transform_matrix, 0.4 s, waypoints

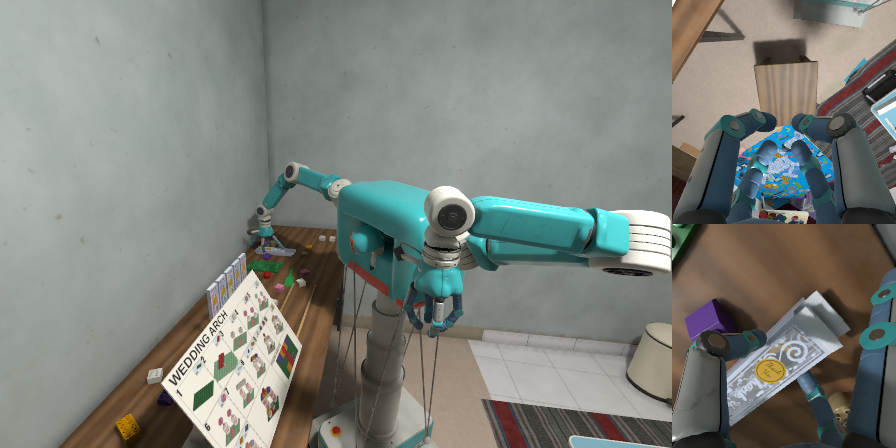R 207 -761 27, 1 0 -100, -61 -79 0, 42, tips 0 -29 123, 92 0 112, 0 27 123, -93 0 111. L 285 411 359, 0 0 -100, -62 -79 0, 23, tips 0 18 123, 18 0 123, 0 -18 123, -18 0 123. Base. Camera 680 721 710, -49 -80 -33, -86 51 3
right matrix: 0.794 -0.607 0.009 0.207 -0.607 -0.794 -0.003 -0.761 0.009 -0.003 -1.000 0.027; gripper: 0.042; thumb: 0.000 -0.029 0.123; index: 0.092 0.000 0.112; middle: 0.000 0.027 0.123; ring: -0.093 0.000 0.111
left matrix: 0.785 -0.619 -0.001 0.285 -0.619 -0.785 0.004 0.411 -0.004 -0.002 -1.000 0.359; gripper: 0.023; thumb: 0.000 0.018 0.123; index: 0.018 0.000 0.123; middle: 0.000 -0.018 0.123; ring: -0.018 0.000 0.123
base: 0.000 0.000 0.000

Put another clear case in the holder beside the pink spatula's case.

right matrix: 0.795 -0.606 0.009 0.188 -0.606 -0.795 -0.002 -0.747 0.009 -0.004 -1.000 0.027; gripper: 0.027; thumb: 0.000 -0.027 0.123; index: 0.090 0.000 0.113; middle: 0.000 0.024 0.123
left matrix: 0.785 -0.619 -0.001 0.285 -0.619 -0.785 0.004 0.411 -0.003 -0.002 -1.000 0.359; thumb: 0.000 0.019 0.123; index: 0.018 0.000 0.124
